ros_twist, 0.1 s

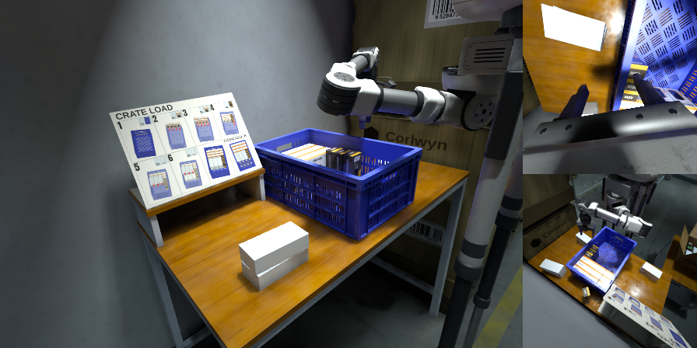R 558 -33 1070, 0 -4 -100, -35 93 -4, 80. Base. Camera -34 890 1327, 75 -54 -39, -61 -79 -9

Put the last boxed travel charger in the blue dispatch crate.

twist: {linear: {x: 0.078, y: 0.054, z: -0.003}, angular: {x: 0.09, y: 0.09, z: 1.15}}
gripper: {position: 0.080}
cmd_vel: {linear: {x: 0.000, y: 0.000}, angular: {z: 0.00}}
